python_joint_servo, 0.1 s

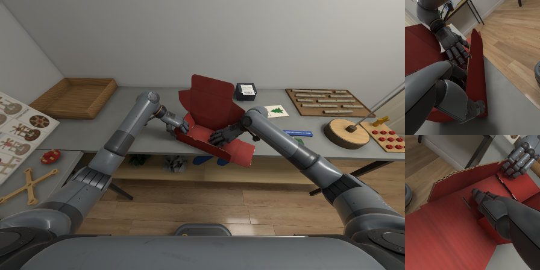R joints 28 43 -36 102 71 -73 -43, 526 -140 784, 0 -12 -99, 12 99 -11, 28, tips 59 103 74, 33 143 96, 6 152 102, -22 144 97. L joints 32 28 -19 88 76 -91 -62, 560 125 827, -2 -7 -100, 9 99 -7, 23, tips 25 -32 122, 26 -73 124, 6 -70 123, -15 -76 120. Torso joints 622. Base. Head 0 52. Camera 120 1 1371, 63 0 -78, 0 -100 0
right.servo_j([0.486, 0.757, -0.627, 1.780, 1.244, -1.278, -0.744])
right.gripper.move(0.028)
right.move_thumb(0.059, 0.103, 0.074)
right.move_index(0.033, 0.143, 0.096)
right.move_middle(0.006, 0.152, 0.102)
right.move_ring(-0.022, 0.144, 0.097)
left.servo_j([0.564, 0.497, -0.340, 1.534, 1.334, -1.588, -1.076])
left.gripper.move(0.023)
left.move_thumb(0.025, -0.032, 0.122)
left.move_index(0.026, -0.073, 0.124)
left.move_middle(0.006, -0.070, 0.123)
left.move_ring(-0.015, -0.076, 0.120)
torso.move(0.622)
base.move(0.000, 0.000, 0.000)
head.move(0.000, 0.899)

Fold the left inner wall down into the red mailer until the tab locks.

right.servo_j([0.538, 0.731, -0.702, 1.707, 1.222, -1.350, -0.746])
right.gripper.move(0.014)
right.move_thumb(0.058, 0.103, 0.074)
right.move_index(0.033, 0.142, 0.097)
right.move_middle(0.006, 0.124, 0.123)
left.servo_j([0.585, 0.490, -0.343, 1.498, 1.344, -1.592, -1.111])
left.gripper.move(0.007)
left.move_thumb(0.022, -0.043, 0.119)
left.move_index(0.025, -0.065, 0.123)
left.move_middle(0.006, -0.068, 0.123)
left.move_ring(-0.015, -0.073, 0.120)
torso.move(0.621)
base.move(0.000, 0.000, -0.001)
head.move(-0.001, 0.897)
